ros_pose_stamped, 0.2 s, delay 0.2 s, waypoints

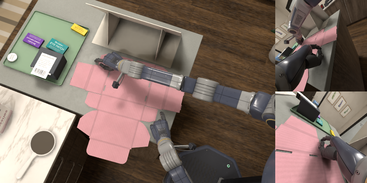R 790 -191 873, 29 -4 -96, 95 -13 29, 0, tips 33 78 94, 29 112 121, 6 40 64, -10 37 58, -22 37 54. L 418 -49 876, 16 -19 -97, -63 74 -25, 0, tips 33 -78 94, 29 -111 121, 6 -40 64, -10 -37 59, -22 -37 55. Base. Camera 389 234 2096, 16 -30 -94, -87 -49 0
right_pose: {position: {x: 0.7903, y: -0.1909, z: 0.8731}, orientation: {x: 0.746, y: 0.649, z: 0.095, w: 0.111}}
right_gripper: {position: 0.0000}
right_thumb: {thumb_x: 0.0331, thumb_y: 0.0779, thumb_z: 0.0941}
right_index: {index_x: 0.0286, index_y: 0.1116, index_z: 0.1205}
right_middle: {middle_x: 0.0057, middle_y: 0.0402, middle_z: 0.0642}
right_ring: {ring_x: -0.0097, ring_y: 0.0372, ring_z: 0.0584}
right_little: {little_x: -0.0220, little_y: 0.0374, little_z: 0.0541}
left_pose: {position: {x: 0.4181, y: -0.0487, z: 0.8758}, orientation: {x: -0.343, y: 0.931, z: -0.118, w: 0.043}}
left_gripper: {position: 0.0000}
left_thumb: {thumb_x: 0.0328, thumb_y: -0.0782, thumb_z: 0.0944}
left_index: {index_x: 0.0288, index_y: -0.1115, index_z: 0.1205}
left_middle: {middle_x: 0.0057, middle_y: -0.0404, middle_z: 0.0637}
left_ring: {ring_x: -0.0100, ring_y: -0.0375, ring_z: 0.0590}
left_little: {little_x: -0.0218, little_y: -0.0370, little_z: 0.0547}
base: {forward: 0.0000, left: 0.0000, turn_left: 0.000}

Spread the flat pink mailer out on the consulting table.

right_pose: {position: {x: 0.7893, y: -0.1891, z: 0.8711}, orientation: {x: 0.747, y: 0.650, z: 0.092, w: 0.108}}
right_index: {index_x: 0.0285, index_y: 0.1085, index_z: 0.1215}
right_middle: {middle_x: 0.0052, middle_y: 0.0403, middle_z: 0.0651}
right_ring: {ring_x: -0.0097, ring_y: 0.0372, ring_z: 0.0582}
right_little: {little_x: -0.0218, little_y: 0.0375, little_z: 0.0541}
left_pose: {position: {x: 0.4208, y: -0.0494, z: 0.8738}, orientation: {x: -0.341, y: 0.932, z: -0.113, w: 0.047}}
left_thumb: {thumb_x: 0.0327, thumb_y: -0.0778, thumb_z: 0.0951}
left_index: {index_x: 0.0290, index_y: -0.1084, index_z: 0.1216}
left_middle: {middle_x: 0.0057, middle_y: -0.0404, middle_z: 0.0636}
left_ring: {ring_x: -0.0101, ring_y: -0.0378, ring_z: 0.0589}
left_little: {little_x: -0.0219, little_y: -0.0375, little_z: 0.0541}
base: {forward: 0.0001, left: 0.0006, turn_left: -0.001}
